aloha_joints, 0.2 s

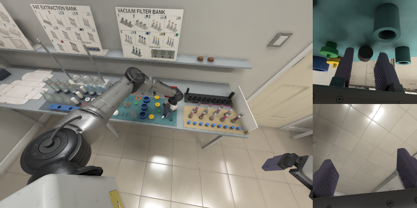R joints 105 37 -86 109 106 -98 74, 464 -138 1199, 0 0 -100, 0 -100 0, 94. L joints 78 41 -117 67 112 -81 -152, 495 355 821, -51 -7 -86, 13 -99 0, 36. Torso joints 375. Head 55 54. Camera 201 60 1514, 33 48 -81, 82 -57 0
[1.363, 0.715, -2.045, 1.172, 1.962, -1.415, -2.659, 0.38, 1.836, 0.653, -1.504, 1.911, 1.848, -1.712, 1.284, 1.00, 0.375, 0.966, 0.949]

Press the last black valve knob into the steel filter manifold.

[1.342, 0.717, -2.043, 1.178, 1.952, -1.395, -2.656, 0.38, 1.836, 0.653, -1.504, 1.910, 1.848, -1.712, 1.284, 1.00, 0.375, 0.966, 0.949]
